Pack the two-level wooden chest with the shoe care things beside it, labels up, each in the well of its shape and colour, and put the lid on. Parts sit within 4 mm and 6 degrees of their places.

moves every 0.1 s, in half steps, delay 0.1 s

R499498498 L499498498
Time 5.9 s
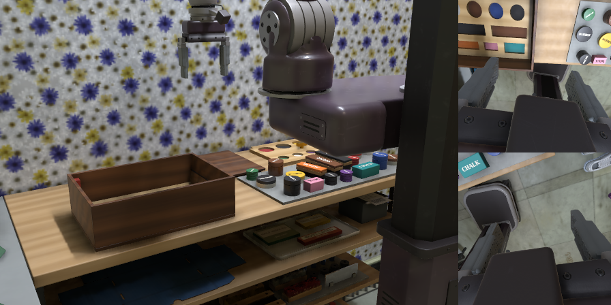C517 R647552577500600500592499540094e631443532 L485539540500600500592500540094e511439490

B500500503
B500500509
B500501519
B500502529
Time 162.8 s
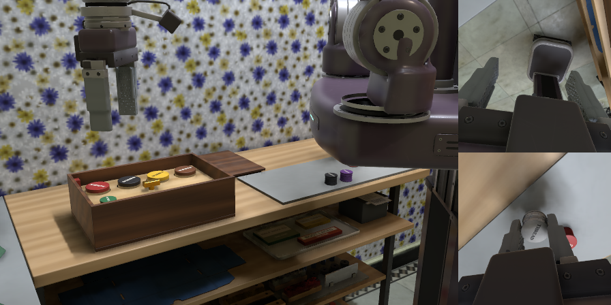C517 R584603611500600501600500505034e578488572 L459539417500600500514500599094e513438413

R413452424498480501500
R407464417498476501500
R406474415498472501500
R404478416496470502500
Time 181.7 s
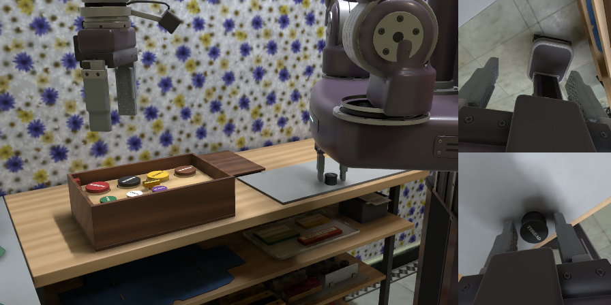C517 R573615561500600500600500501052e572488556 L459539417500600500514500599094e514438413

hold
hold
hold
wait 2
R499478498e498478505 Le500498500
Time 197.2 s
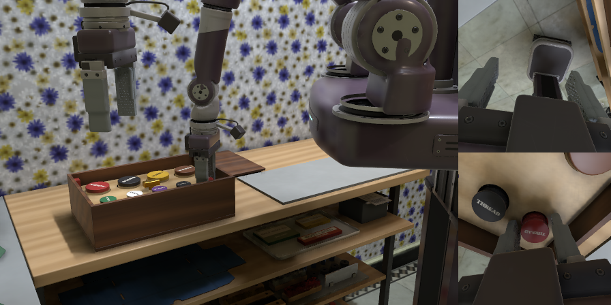C517 R485601516499600500525500597043e508478512 L459539417500600500514500599094e514438413

R500484500
R503462501
R501438511
R498418526500496500500
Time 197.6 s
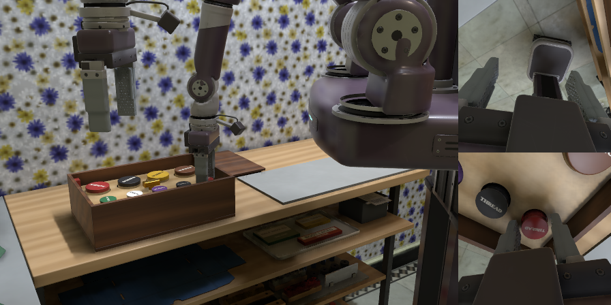C517 R485595516499600500525500597043e511471512 L458539417500600500514500599094e514438413

R496418550500488500500
R494434581499480498500
R489458606499472498493
R488482620502466499500
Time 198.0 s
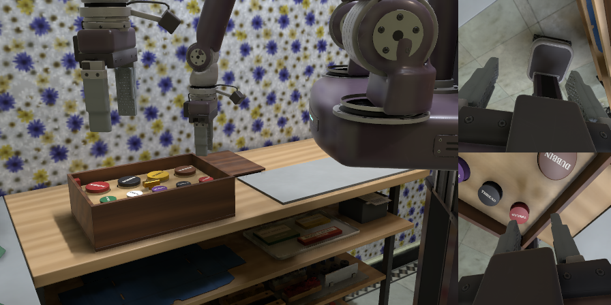C517 R484580530499600500514500599043e517462521 L459539417500600500514500599094e513438413

R488500625502462499500
R490512624502460499500
R489520622502458499500
R489526622502460499500
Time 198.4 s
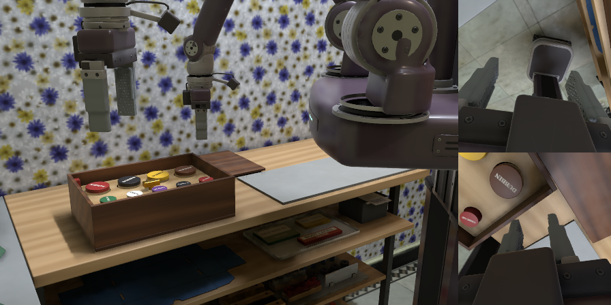C517 R480581559500600499481501598036e517469536 L459539417500600500514500599094e514438413

R491534621503462501500
R492542618503464501500
R490552608503470501500
R492564593503476501500
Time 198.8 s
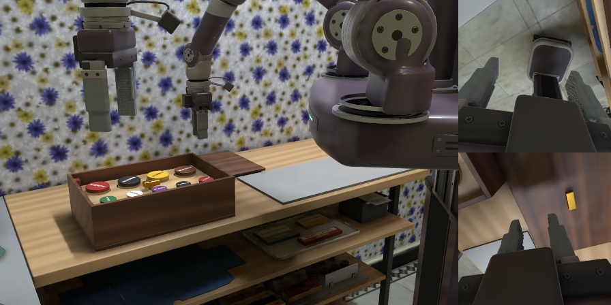C517 R478589582501600499458501591036e515485551 L459539417500600500514500599094e514438413

R494566569504484503500
R499558539504492503500
R500538516
R502516504
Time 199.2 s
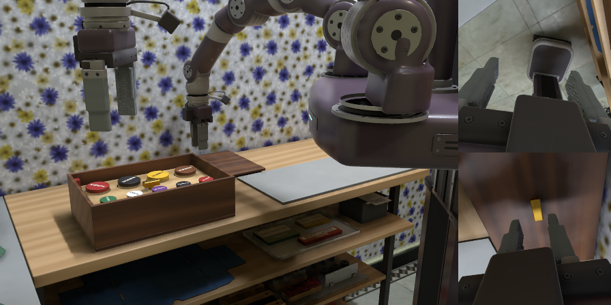C517 R477602595501600499449501586036e514500557 L459539417500600500514500599094e514438413

hold
R502498499
hold
R501510497
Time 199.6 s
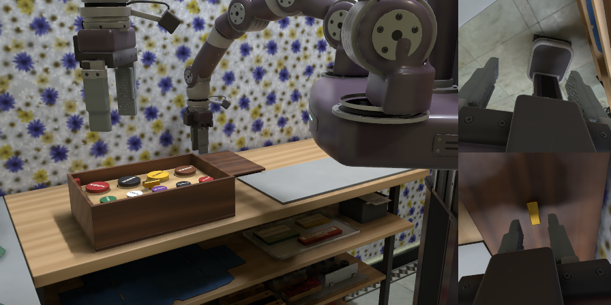C517 R477603595500600500449500586036e514501557 L459539417500600500514500599094e514438413

R501532497
R501544497
R501544497
R501534497
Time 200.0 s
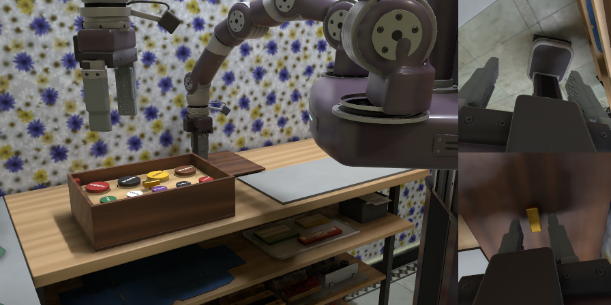C517 R477611595500600500449500586036e514509557 L459539417500600500514500599094e514438413

R502520499
R502508499
hold
hold
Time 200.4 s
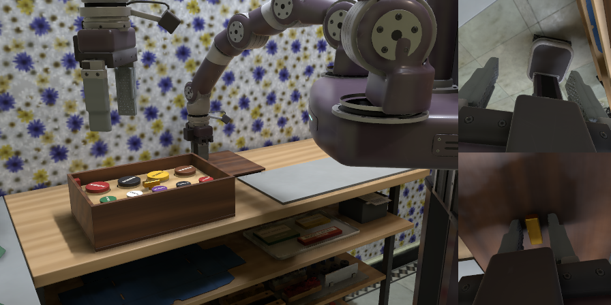C517 R477615595500600500449500586036e514512557 L459539417500600500514500599094e514438413

hold
R502496499500500500464
hold
R501498497
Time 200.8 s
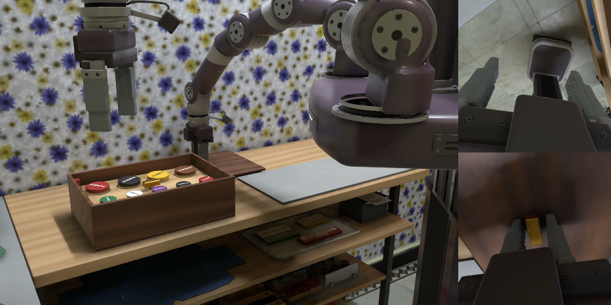C517 R477615595500600500449500586016e514512557 L459539417500600500514500599094e514438413

hold
hold
hold
R501480497
R501458497
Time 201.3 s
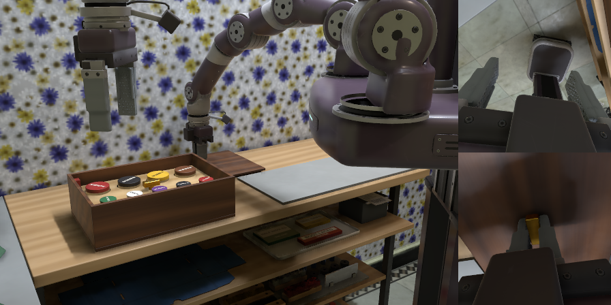C517 R477614595500600500450500586016e514510557 L459539417500600500514500599094e514438413

R500430500
R502406499
R501384497
R500372491
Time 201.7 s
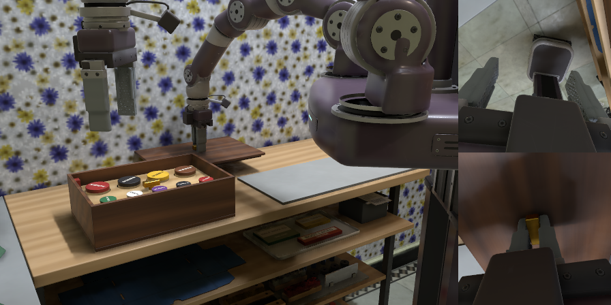C517 R477596595500600501449499586016e515494556 L459539417500600500514500599094e514438413

R494370476
R487378455
R479404425
R473432401
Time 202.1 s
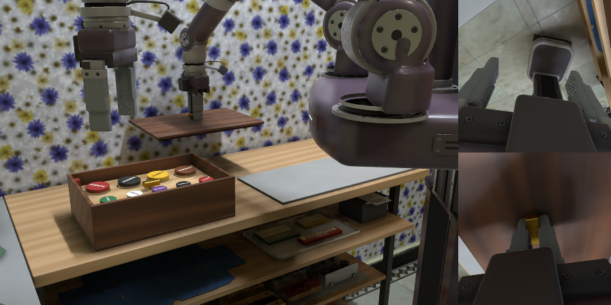C517 R474572585500600501450499586016e517474547 L459539417500600500514500599094e514438413

R467464386498500501500
R464488376499498503500
R462502372
R462506372499500503500
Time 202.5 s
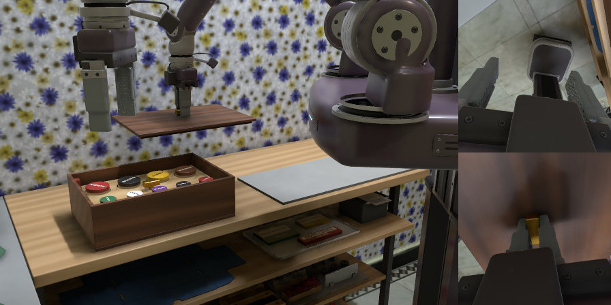C517 R466569560499600501449498586016e513466533 L458539417500600500514500599094e514438413

R463508374
R465512373
R466518375
R466526379501498502500
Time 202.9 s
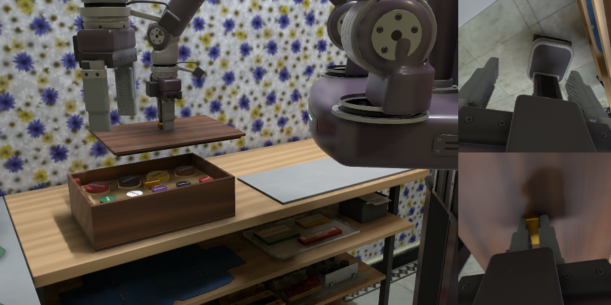C517 R457574529498600501450498587016e508467519 L459539417500600500514500599094e514438413

R470534395
R477538417
R485540447
R492536473499500503500
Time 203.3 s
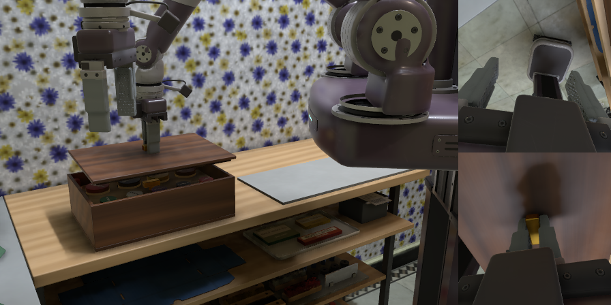C517 R452582515497600502450497586016e502474509 L458539417500600500514500599094e514438413

R499520489
hold
R504496498
hold
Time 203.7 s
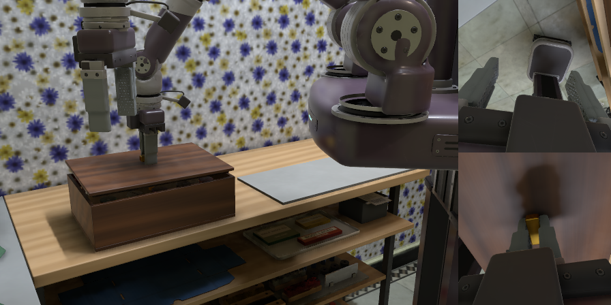C517 R452585513496600502450497586016e501476508 L459539417500600500514500599094e514438413

hold
hold
R500504500
R503510501
R503510501
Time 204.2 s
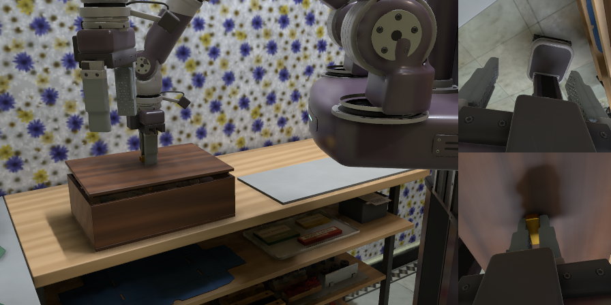C517 R452586513497600502450497586016e501477508 L459539417500600500514500599094e514438413

R504506500
R510502497
R514500497
R511502499499500498500
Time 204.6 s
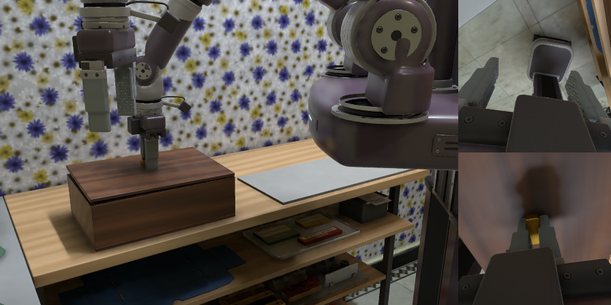C517 R453588513496600502449496586016e501478508 L458539417500600500514500599094e514438413

R510506497
R508508498497500495500
R506508499
R506504499499500498500
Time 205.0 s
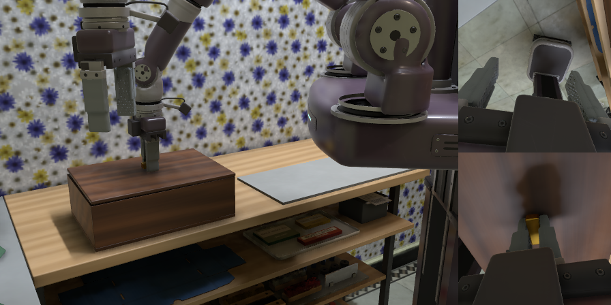C517 R453590513499600500449499586016e499480509 L458539417500600500514500599094e514438413

hold
hold
hold
R506502499500500500514
hold
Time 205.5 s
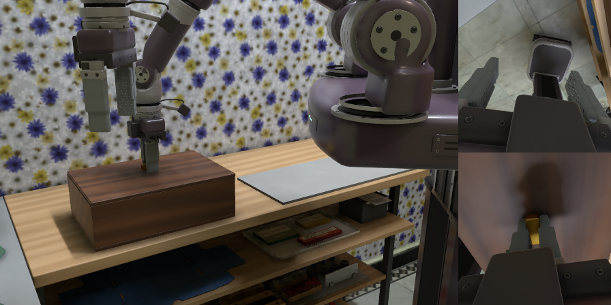C517 R453590513499600500449499586016e499480509 L458539417500600500514500599094e514438413

hold
R502498499
R502484499
R502460499
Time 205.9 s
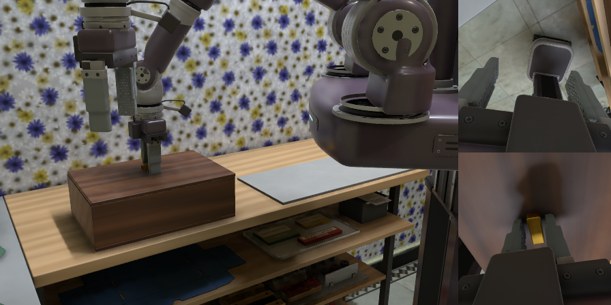C517 R453590513499600500449499586030e500480509 L459539417500600500514500599094e514438413

R513434500500500500540
R533414498500500500540
R561414494499500498540
R587428492499500498528
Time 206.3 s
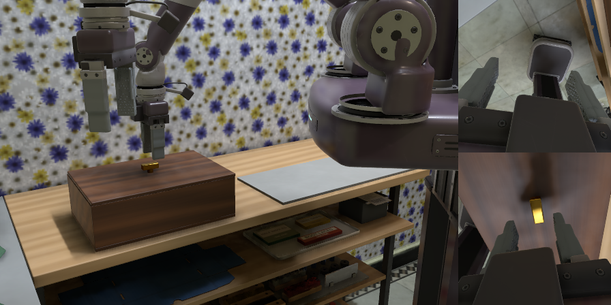C517 R458575513498600500449499586071e508465508 L458539417500600500514500599094e514438413

R589450492
R574470494
R548484496
R522494499
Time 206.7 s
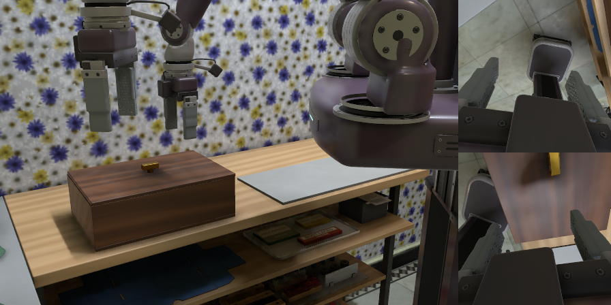C517 R474566511498600500449499586093e519454507 L459539417500600500514500599094e513438413

hold
hold
hold
hold
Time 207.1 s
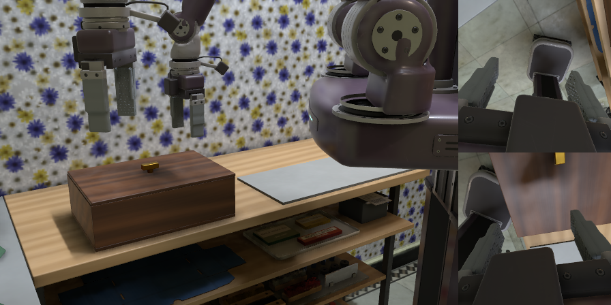C517 R475566511499600500449500586093e520454507 L458539417500600500514500599094e513438413

hold
hold
hold
hold
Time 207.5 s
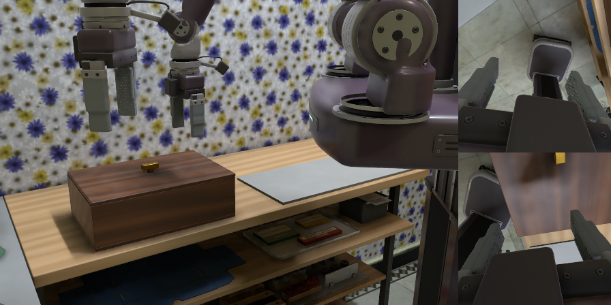C517 R476566511499600500449500586093e520454507 L459539417500600500514500599094e514438413

hold
hold
hold
hold
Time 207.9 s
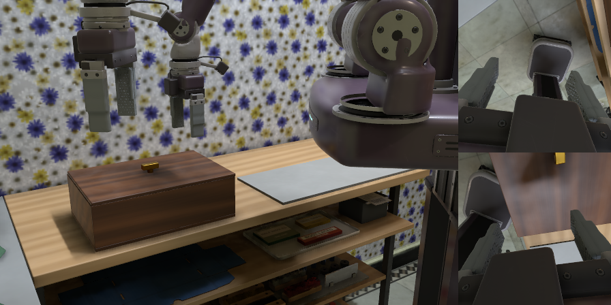C517 R476566511499600500449500586093e520454507 L458539417500600500514500599094e514438413

done
